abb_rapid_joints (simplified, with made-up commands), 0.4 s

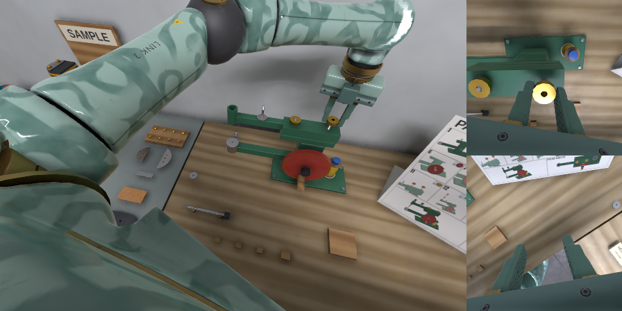R joints 86 71 -65 119 128 -120 88, 428 -337 323, 20 1 -98, 0 -100 -1, 49. L joints 101 9 -100 58 132 -103 89, 580 67 255, 1 0 -100, 15 -99 0, 28. Torso joints 374. Base. Head 36 52. Camera 115 44 603, 50 36 -79, 59 -81 0
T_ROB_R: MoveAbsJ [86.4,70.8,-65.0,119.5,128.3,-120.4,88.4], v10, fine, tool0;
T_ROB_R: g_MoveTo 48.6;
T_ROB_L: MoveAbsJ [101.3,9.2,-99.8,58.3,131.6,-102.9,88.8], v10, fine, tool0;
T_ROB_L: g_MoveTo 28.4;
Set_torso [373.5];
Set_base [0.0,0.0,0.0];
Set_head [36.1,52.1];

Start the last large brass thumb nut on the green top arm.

T_ROB_L: MoveAbsJ [100.3,9.2,-99.9,58.4,130.5,-101.8,88.4], v30, fine, tool0;
T_ROB_L: g_MoveTo 18.5;
Set_base [0.0,0.1,0.0];
